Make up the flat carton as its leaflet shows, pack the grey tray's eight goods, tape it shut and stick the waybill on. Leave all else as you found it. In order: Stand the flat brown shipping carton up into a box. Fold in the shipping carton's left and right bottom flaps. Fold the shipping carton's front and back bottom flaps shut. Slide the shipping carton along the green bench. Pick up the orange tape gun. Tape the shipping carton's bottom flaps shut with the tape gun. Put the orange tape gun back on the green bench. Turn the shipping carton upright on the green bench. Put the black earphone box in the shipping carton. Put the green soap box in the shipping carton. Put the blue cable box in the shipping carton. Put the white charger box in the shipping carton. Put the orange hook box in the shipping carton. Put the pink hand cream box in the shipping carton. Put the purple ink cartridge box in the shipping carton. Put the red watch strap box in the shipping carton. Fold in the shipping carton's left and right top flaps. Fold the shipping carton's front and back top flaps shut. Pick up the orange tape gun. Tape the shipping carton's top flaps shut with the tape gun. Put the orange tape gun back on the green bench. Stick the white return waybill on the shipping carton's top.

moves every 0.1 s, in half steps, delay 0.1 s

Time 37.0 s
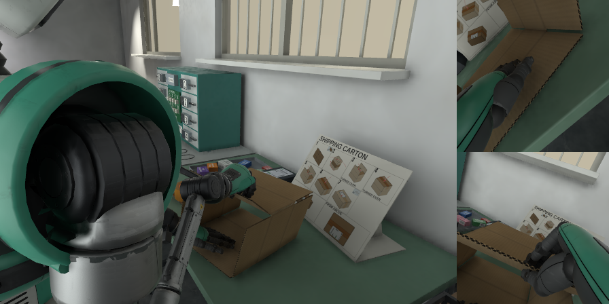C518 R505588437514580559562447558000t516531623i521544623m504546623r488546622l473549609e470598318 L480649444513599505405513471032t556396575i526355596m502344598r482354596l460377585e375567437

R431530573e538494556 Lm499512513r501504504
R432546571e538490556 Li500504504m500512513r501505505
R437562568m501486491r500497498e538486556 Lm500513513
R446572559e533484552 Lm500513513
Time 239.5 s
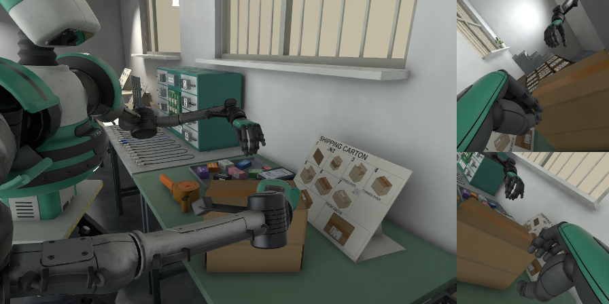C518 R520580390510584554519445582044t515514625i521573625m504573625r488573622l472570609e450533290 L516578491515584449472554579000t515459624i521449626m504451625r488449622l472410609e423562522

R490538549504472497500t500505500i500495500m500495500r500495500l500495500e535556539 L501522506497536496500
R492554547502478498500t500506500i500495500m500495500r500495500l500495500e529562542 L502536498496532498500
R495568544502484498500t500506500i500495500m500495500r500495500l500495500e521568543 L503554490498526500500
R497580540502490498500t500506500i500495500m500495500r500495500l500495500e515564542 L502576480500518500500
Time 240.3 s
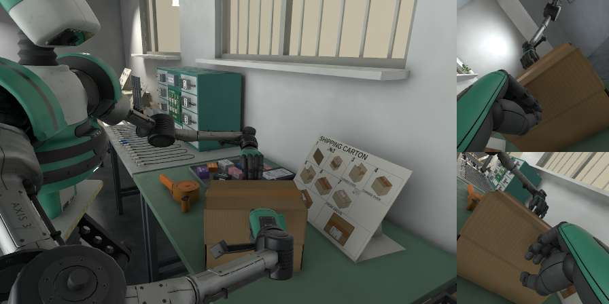C518 R517607409499582558500442582017t515528625i521559626m504561625r488560622l473557609e460558307 L516604484500582443499557582000t515459624i521449626m504451625r488449622l472410609e442565509

R499522570498500500500t500506500i500494500m500495500r500495500e527514546 L500532419e481530488
R498508548t500506500i500494500m500495500r500495500 L499510445500500498500
R494504532t500506500m500502503r500496500 L495512463l499490498
R495508526t500506500 Ll500484497
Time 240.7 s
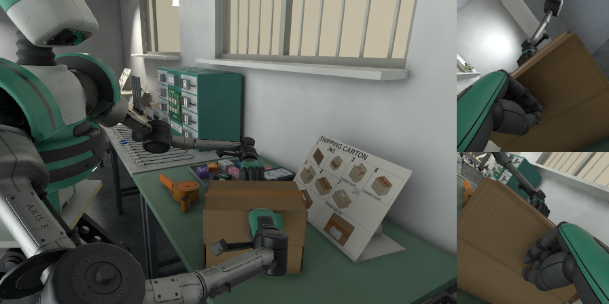C518 R517610418501581559500441581000t515535625i521552626m505544622r488551620l473553609e463562314 L517609474504581442497558581000t515459624i521449626m504451625r488449622l472427612e440570507

Rt500507499 Ll500484497
R495506522t500506498i500497499m499507502 L497512477
R495488522493496505500i500498499 L497492477503510510500
R496462520497496512500t500505498 L499468480502510516500l500483498
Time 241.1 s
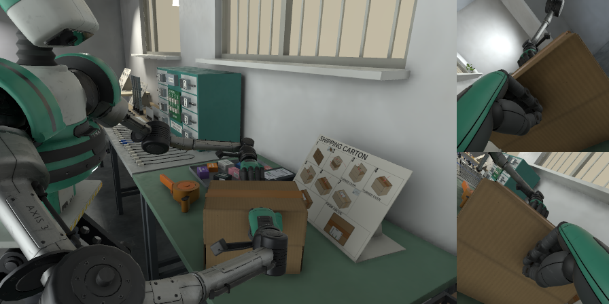C518 R517610418501580560501440580000t516538625i521550625m505542622r488549620l473553609e463562314 L517609474504581441497559581000t515459624i521449626m504452625r488449622l472430611e439571507

R500440518499496522500t500507498i499498499 L502444480497508522500l501483498
R498436516502496531500r499503502 L501436480495508528500t501496499l501483498
R498446516504498535500e516494516 L500448482494506533500l501483498
R498460518503498537500e509508521 L502460482494506535500m500497501l501485498
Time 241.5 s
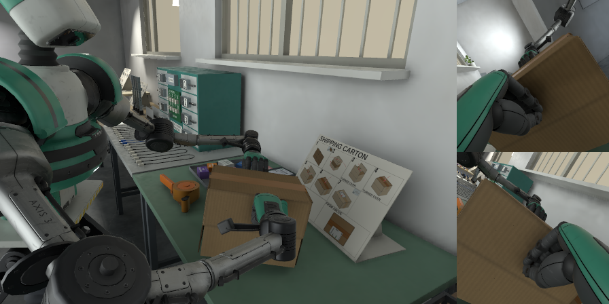C518 R517598419488577563511438578000t516538625i521549625m505542621r488547620l473553609e465559314 L517598473489578438486561578000t515460624i521449626m504454624r488449622l472432611e441569507

R500470518505498539500i500499500e509512525 L502470482491506537500l501487499
R500472516507498539500e507514525 L502472484491504537500l500494499
R498474516507500537500e505516525 L502478484492502535500l500496500
R498478516507500537500t500507498i501502500e503520525 L500482484492502535500l500497500
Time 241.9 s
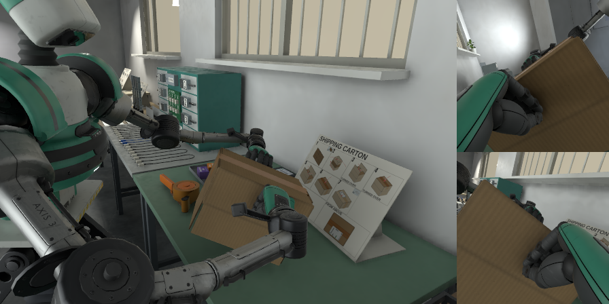C518 R518592419469567567529440574000t515537625i520546624m505541620r488547620l473553609e465562316 L517592473470567432468560574000t515460624i521450625m504456623r488450621l472433609e447565505

R498484514507500537500t500507498m499508504e503518525 L498486484491498537500l500498500
R500490512507500537500t500507498e501518524 L498494484491496537500l500499500
R500490514507500537500t500506498i500503501e499518524 L500494486492496535500
R498494514507500537500e497522524 L498496488492496535500t500495498i500499500
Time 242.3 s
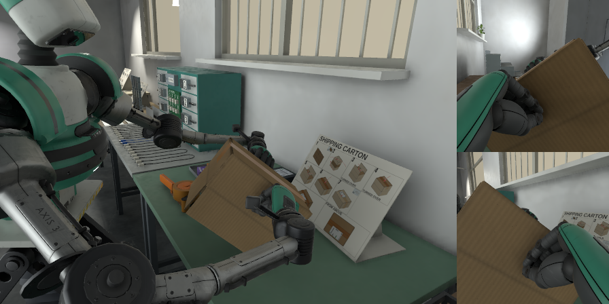C518 R518589419454553571547447570000t515537625i521546623m505541620r488547620l473553609e465565320 L517589472457553427449553568000t515462625i521452625m504457622r488451621l473434609e449564503

R498494514505502537500e493524523 L498496488492494535500l500499500
R499494512505502537500i501504502e491524523 L498498488492492535500
R497496512505502537500t500506498e491520521 L496498487491492537500
R497498512505502537500 L496500487491492537500i501498501
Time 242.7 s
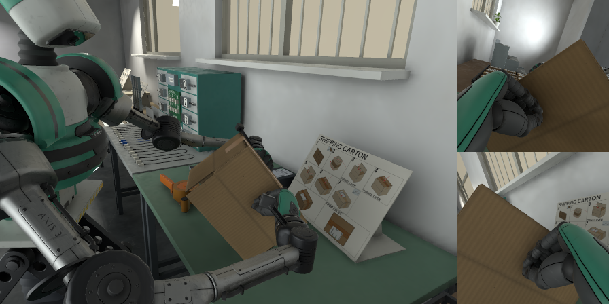C518 R519588419444536574562459567000t515536625i521545623m505542621r488548621l473553609e463570324 L516588472451536421432541561000t515462624i521453624m505457622r488451621l473434609e448566503

R499498512503504537500t500506498i501505502 L498500488494492535500t500495498
R499500512501506536500i501506502 L498504488496490536500i501497501
R499502512499506536500t500506498e489516505 L498504488496490536500
R497502512499506536500t500505498 L496502487494488535500
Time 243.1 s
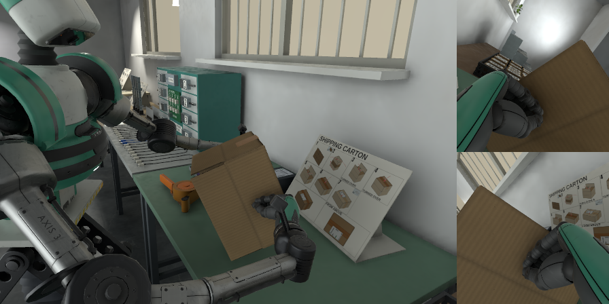C518 R520588420439520577574477564000t515536625i521545623m505542621r488548621l473553609e462572325 L516588472450520416419523554000t515463624i521454623m505457622r488450621l473433609e444569504

R497500512499506536500i501507502 L495502489494488535500i501495502
R497500512501506536500 L495502489493488537500t500495499e466510516
R495500511501506536500 L496502487495490538500e466506518
R495500511499506536500t499504499e488512502 L496502487496490536500i501494502
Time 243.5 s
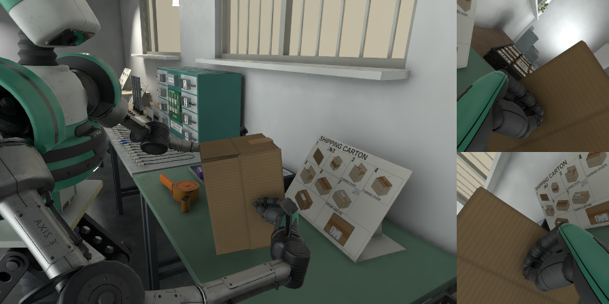C518 R520589420440506580580495560000t515536624i521545622m504543621r488548621l473553609e460574324 L516588471454505411411505546000t514463624i521455623m504456622r488450621l472433609e437572507

R495502511498504536500e488512500 L496504487496488536500t500495498
R497502512498504536500i501507503e495502495 L496502487496488536500
R497502512496506536500 L496504487498488536500t500496498
R497500512494506535500m500505503 L496504487497490538500
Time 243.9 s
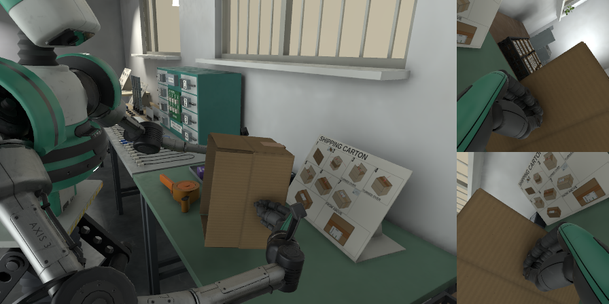C518 R521590419445490583580521556000t514536624i521545622m504544622r488548621l473553609e458575323 L515589471464490407409480537000t514463624i521455623m504456622r488450621l472433609e430572511

R495502511494504535500 L494506487497490538500i501493503
R495502511494506535500i502508503 L494504487499490536500t500496499
R495504511492506535500 L496504487499490536500
R495504511492504535500 L496504487499490536500t500496499
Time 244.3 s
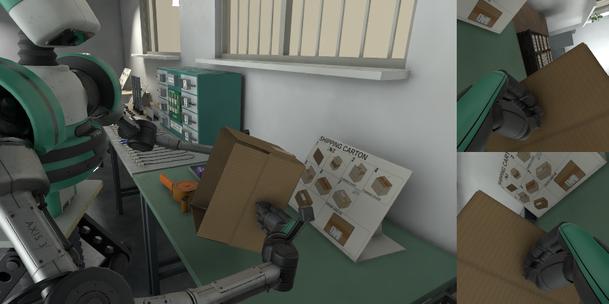C518 R522591420453482586574544550000t514536624i521545622m505545622r488548621l473553609e458573319 L515590471476482405415456530000t514464624i521455622m504455623r488449622l472433609e424571515

R497504512491504537500 L496506487499490538500t500496499i502492503
R497504512489504537500 L496508485499490538500
R497510512490504535500e515476490 L496514485501490536500
R495516511490504535500t502519493i500500501m500501501 L496518485501492536500t500497499
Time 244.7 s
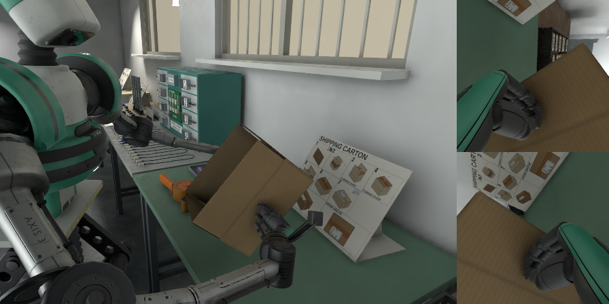C518 R523593420461477589561566543000t514536624i521545621m505545622r488548620l473553609e459569317 L515592471490477403428434523000t514464624i521456622m504455623r488450621l472433609e419569519

R494522513488504535500t504534483i499492497m500497499 L496522485501494538500e498480514
R494524513486504534500t506541476i498486493m500494497 L498524486501494538500i502491503
R494524513485502536500 L498524486503494539500
R496526514485502536500t507536478i497487493 L498528484503496539500
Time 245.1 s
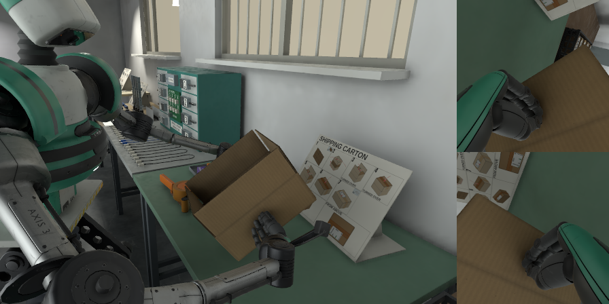C518 R523599420471477593543583535000t513544622i522545622m503545622r488549621l473553609e462565316 L515598471502477403448417518000t513464623i521455622m504455623r488450621l472433609e418565522

R496528514486502534500t508534480i498485492m502494497 L498530486501496538500
R496534516486502534500 L500536484501496538500
R494544515486502534500 L502546484503498539500
R494554515483500536500 L502556484503500539500t501490496i501496502m500498501
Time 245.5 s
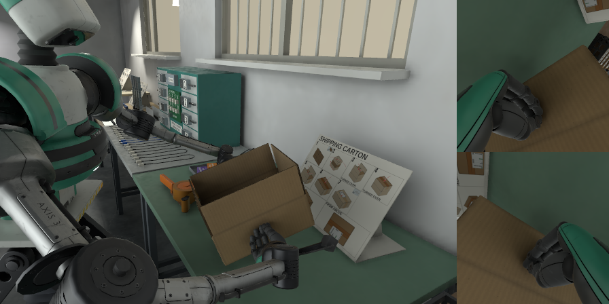C518 R524607420478480596520595524000t512546621i520545623m504547623r488550621l473553609e465563318 L515606471512481403473405515000t513464623i521455621m504454623r488449621l472433609e420564522

R496558516484500534500i498484491m501492496 L502560484501500538500t503474489i500505499m500503499l500501500
R496556516486500532500t508533480i498483491 L502558482501500536500t506461479i498513494m501507497
R496548516489500527500 L502548482502500529500t507461478i498513493m501507496l500502500
R496536518492500519500 L502538482501500520500t507464479i498514493
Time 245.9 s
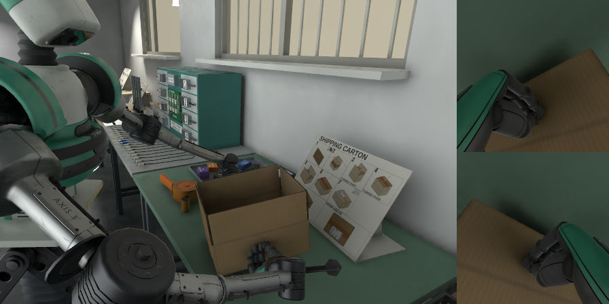C518 R524621419483486598496599513000t512547621i521545623m503547623r487550622l473553609e469564325 L515620471518486403499401514000t513458622i521455622m506453623r488449622l472434609e427567518

R496526518495500511500e512502530 L502530482502502514500t507463479i499515492
R494520517497498508500 L502522482501502508500t508462478i499516492l500501500
R496510518 L502510482500502504500l500501500
Ll500502500
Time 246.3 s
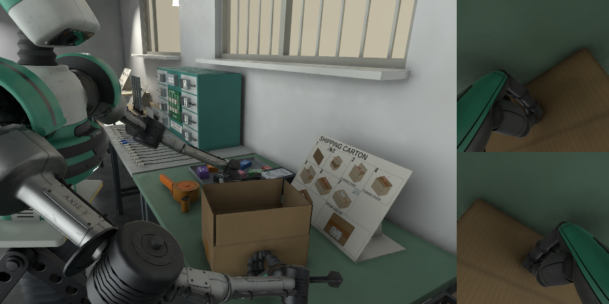C518 R525626420484488598489599510000t512546622i521544623m503547623r487550621l473553609e471565331 L515626472519489402508401512000t513459623i520455623m507452623r488449622l472436609e431569514

R492504517498500502500 L504500480
Lt508461478i498516491
Ll501501500
R494502513 L504500484l501501500
R497502494500498500500 L500500504
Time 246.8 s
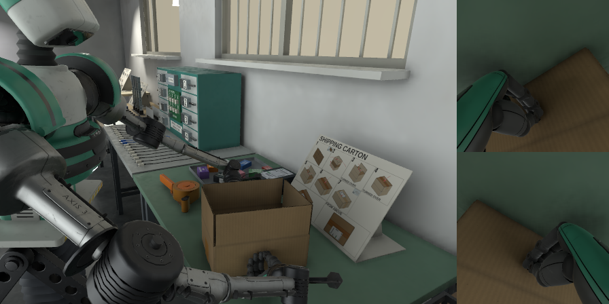C518 R525626420485489598488599509000t512546622i521544623m503547623r487550621l473553609e471565331 L515626472519489402508401513000t513458623i521455623m507452624r488449622l472437609e431569514

R502498470502498496500 L497498528500500496500l500501500
R509482445506500487500t508532480 L493480554500500484500
R510462435511500477500 L488462563497500473500l500501500
R507450440514498469500 L487450559498500468500l500501500e470478531
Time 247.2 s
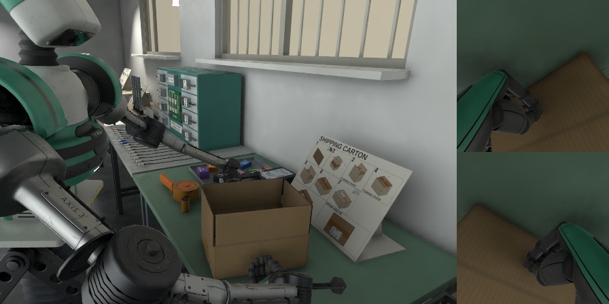C518 R525625414483488598492599511000t512548621i521545623m503548624r487551622l473553609e469565327 L514625477518488402503401513000t513455622i521453624m508449625r488449622l473439609e430568515

R504448450514498466500 L488448549499502464500e470478529
R505450462516496466500 L493448539497504461500l500501500
R503454474516494466500 L495454528497506463500l500501500
R504456482514494466500t507526485i498487493m502493497 L498456520499506464500t506471483i498515492m496510495
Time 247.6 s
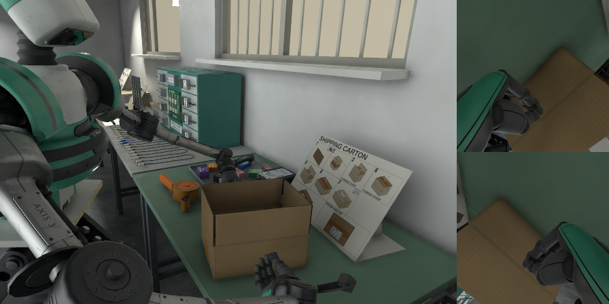C518 R526615403478482596516596522000t512548621i521545623m503548624r487551622l473553609e464563316 L511614488512482402478404515000t513455622i521453624m508449625r488449622l473440609e424564521

R502458486514492466500t505518490i499492496m501496498e490496483 L498458514499506462500t504479489i499510495m496507497
R501458490514492466500t503510495i500496499m501498500 L497458510499508462500t503488494i500505498m498504498
R501460492514492466500t502502498i500500501m500500501 L497460508499508462500t502498499i500499501m501501500l500499500
R501460492512492465500t500495501i500503502m500502502 L499460508499508462500t500506501i499495502m501500500
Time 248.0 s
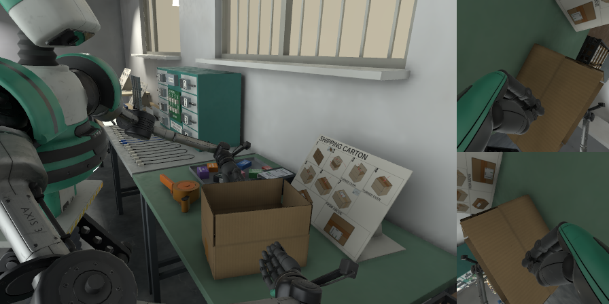C518 R527605400468479592539586533000t513547621i523546624m503548624r487551622l473553609e461562312 L511605491501480402453414517000t513451621i524455623m503449625r488449622l473440609e421563522

R499460494512492465500i500503501m500502501e488512499 L497460508499508464500
R499458494514492466500t500498500i501503501e488514500 L497458508499508464500t501504501m499500500
R499460494514492466500 L497458508499508462500t501503501m499500500l500499500
R501460492514490466500 L497460508499508462500i501495502
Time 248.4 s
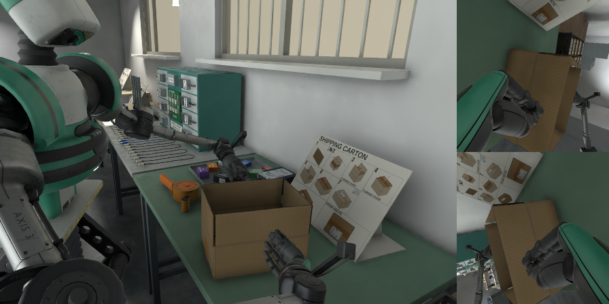C518 R526597398457480588557570543000t513543622i523550626m503550626r487551622l473553609e459564311 L510596493490481402432430521000t512456621i522454624m504448626r488449622l472440609e420563523

R501458492514490466500 L499460508499508464500
R501458492514492466500 L499460508499508464500
R499458492512492465500i499499500m500499500 L497458508499508464500t501502500i501498501m501501500l500499500
R499458492512492465500 L497458508501508462500e508494501
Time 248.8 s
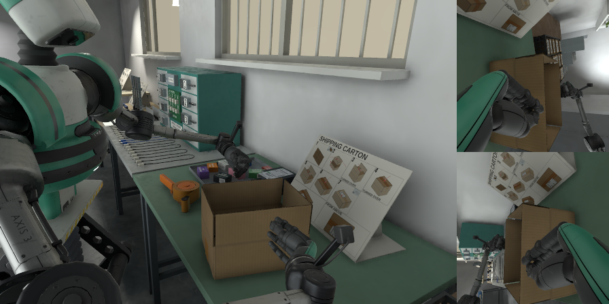C518 R526588396447485583570548553000t513543622i524550626m503551626r487551622l473553609e458565311 L509588495479485403416452526000t512457622i523450626m503448626r488449622l472439609e421564522

R499458492512492465500e499510510 L497458506501508462500t501494498i500503499m501503499
R501460490508494465500t500501500m501499499 L499460506502506464500t503479490i498512494m501507496
R502462486505494462500 L500462504506506465500t505467481i497519490m501511494l500501500
R501464480501496462500 L500464502513506463500t503475486i497513493m501509495
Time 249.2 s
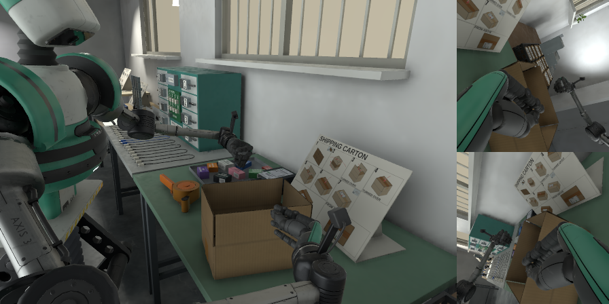C518 R526580393440493579576524560000t513542622i523549625m503550626r487551622l473553609e458566312 L508579496470494405408476531000t513454620i524452625m504449626r488449622l472438609e422563522

R501468478497498463500t500501500 L500468500516504466500t501486492i499506497m501507496
R499472474492500465500 L500472498518500468500t502495497i504502500m502506497
R500476472488502466500 L502476496522498470500t503503500i505497502m501506497
R500482470484506468500 L503482494526496473500t500509503i501493503m501504499l500499500
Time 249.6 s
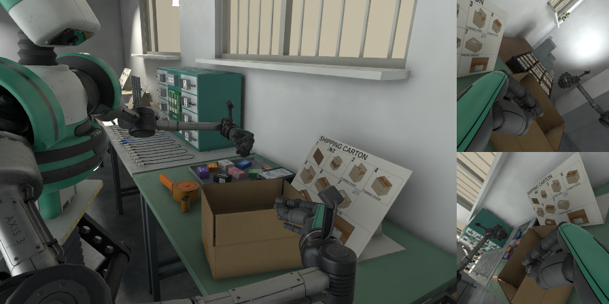C518 R526573389439513578579504561000t513542622i523549625m504550625r487551622l473553609e458564309 L508573496468513406405497532000t512450619i523456623m503445627r488449622l472439609e422561523

R502486470480508469500i500499500 L505486493527494475500m501503499
R500490470477508471500t500502500 L505490491529494477500t500506502
R500490468477510471500 L505492491531492480500m500502499
R500492468477512473500 L503492490531492480500i499501500e469470520
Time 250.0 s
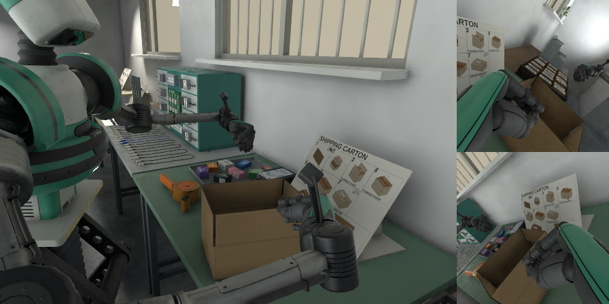C518 R527571382449538577581493558000t513543622i523549625m504550626r487551622l473553609e454559302 L510571495476537410405509529000t512457621i524449626m504448626r488449622l472438609e418558526

R500494468477512473500m500498499 L503492488529490479500t501487495i498509497m500506497
R498496469475510473500i499498499 L503494488529490479500t503472486i497517492m501509495l501501500
R500496470475510473500 L503496488531492482500t503470482i497518491m501510494
R500494470477512473500 L505494489531492482500t503479488i500512494m501509495
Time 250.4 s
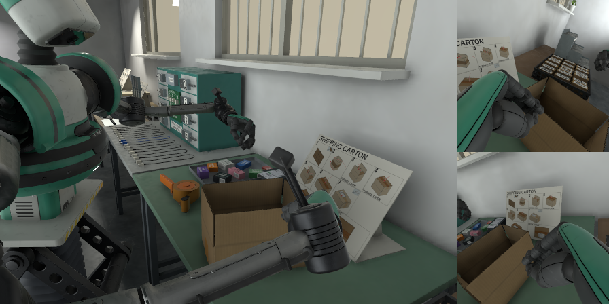C518 R528571375465560572584486553000t513543623i523550625m503551626r487551622l473553609e448552294 L511570493489559420405517526000t511454620i521453625m503449626r488449622l472438609e411552530

R500496470477512473500 L505494489531490480500t504488494i504506498m502507496
R498496469475510473500 L503494488531490480500t503497498i505500501m502505498l500499500
R498494469475510473500t501501500 L503496488531490480500t501505501i505496502m501503499
R498496471477512473500 L503496488531490480500t499507501m500502499e480444514
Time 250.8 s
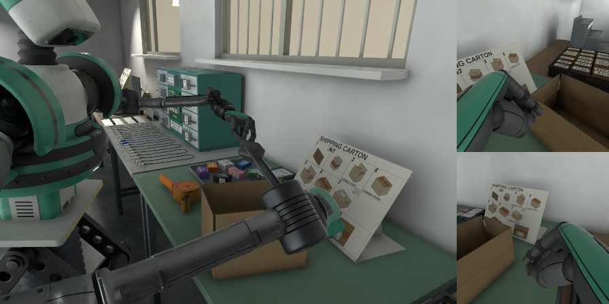C518 R528570368485578561584478549000t512543623i522550625m503551626r487551622l473553609e441545288 L513570491503577436406525525000t511453619i522455624m503447626r488449622l473439609e406544533

R500498472477512473500 L503496488531492482500l500499500e480432514
R500498472475512473500 L506498487531492482500e489418511
R500498470475512473500 L506498487529490479500t500495499i499503499m501503499e497404506
R500498470477512473500 L505498489531490480500t502479491i498512495m501507497e502394498
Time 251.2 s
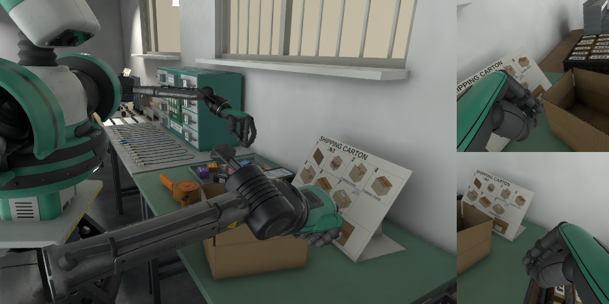C518 R529570361507588546583469546000t513543623i522550625m503551626r487551622l473553609e434536283 L514570489519588456409532526000t510459620i523451625m503449626r488449622l473437609e402530536

R498498471477510475500 L503498490531490482500t504468481i497519490m501511494l500501500e520370484
R497500477481508477500 L503498488524494483500t503476486i497512493m501510494e543338459
R501500480484508482500 L503498488520496486500t502487493i500502499m503510495e565324430
R500502482486506484500 L505500491518494488500t500499500i502497501m504508496e571352414
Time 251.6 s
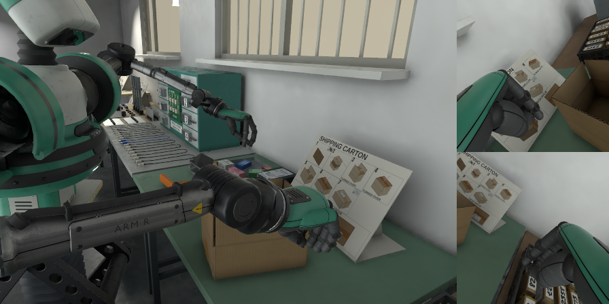C518 R530570355528591530580461546000t513543623i522550625m503551626r487551622l473553609e428527281 L516569487534591476413540528000t510447616i520461621m500446627r488449622l473438609e406502532

R501500488489504489500 L503498490511498491500t500507504i502493503m503507497e550412436
L502498500507498495500t498512505i501491503m501505497l500499500e522466470
Li501492503
R498498502
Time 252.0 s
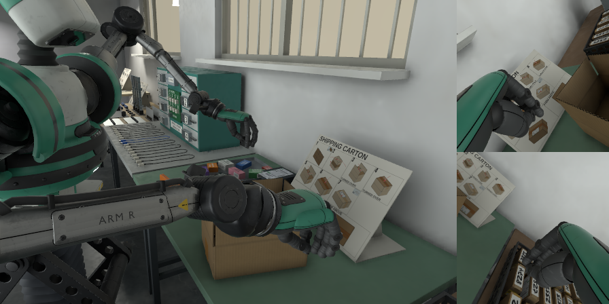C518 R530570352536591522578458546000t513543623i522550625m503551626r487551622l473553609e427524281 L517569486540591486414542530000t510451618i522456623m503445628r488449622l473438609e417481519

Lm501503499
Ll500499500
Lt499509502i500498501m500501500l500502500
L500500498t499506502l500504500
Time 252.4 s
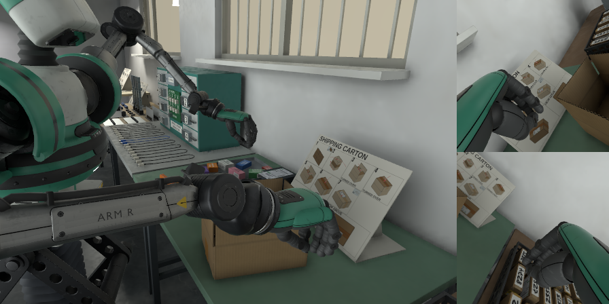C518 R530570352536591522578458547000t513543623i522550625m503551626r487551622l473553609e426524281 L516569487540591486415542530000t510459621i523451625m504448626r488449622l473437609e417481519

R500502500 L500500498i499499500
Lt501501501l500504500
Lt502499501l500504500
Lt503498500l500504500
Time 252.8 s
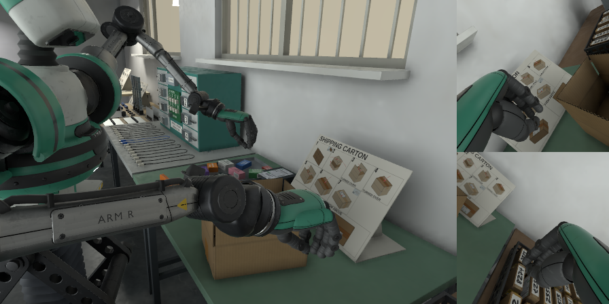C518 R530570352536591522578458547000t513543623i522550625m503551626r487551622l473553609e426524281 L517569486540591486415542530001t509465623i522449625m503449626r488449622l472441609e417480519

Lt503497500i500501500l500504500
Lt502497500 E503499
Lt502498500 E521494
Lt501498500 E550486
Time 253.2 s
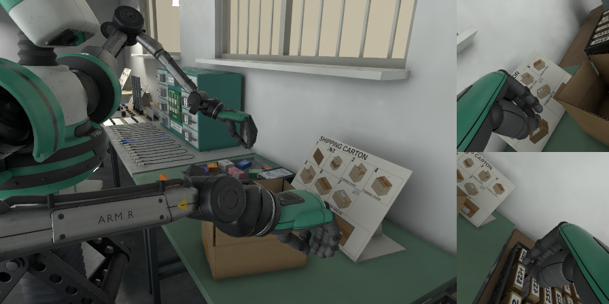C518 R530570352536591522578458547000t513543623i522550625m503551626r487551622l473553609e426524281 L517569486540591486415542530000t512462623i522449625m503449626r488449622l472446609e417480519

Lt501498500 E584476
Lt501498501 E612468
Lt501498501 E625463
Lt501497500i499500500 E622464
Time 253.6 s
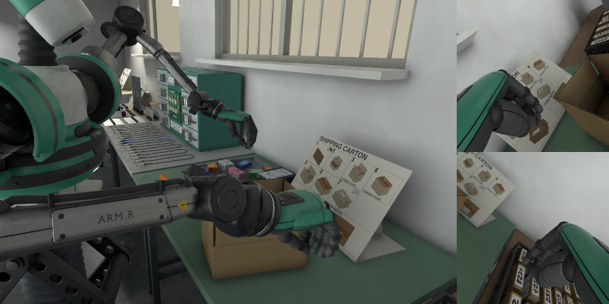C518 R530570352536591522578458547000t513543623i522550625m503551626r487551622l473553609e426524281 L517569486540591486415542530000t513460624i522450625m503449626r488449622l472447609e417481519

Lt501497499i499502500m501502499 E602470
Lt502496499i499503499 E568481
hold
hold
